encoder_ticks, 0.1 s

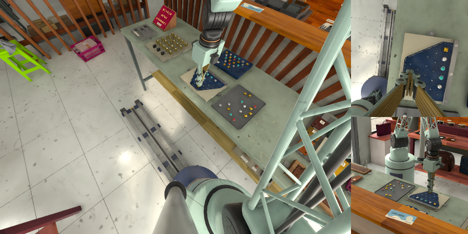R joints -37 29 118 -1 33 -32, 547 387 914, 0 -1 -100, 94 -34 0, 0. Torso joints 48. Camera 34 243 1457, 38 24 -89, 52 -85 0
1628,2378,3393,2042,2424,1678,0,48

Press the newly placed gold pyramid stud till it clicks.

1628,2380,3393,2042,2421,1679,0,48
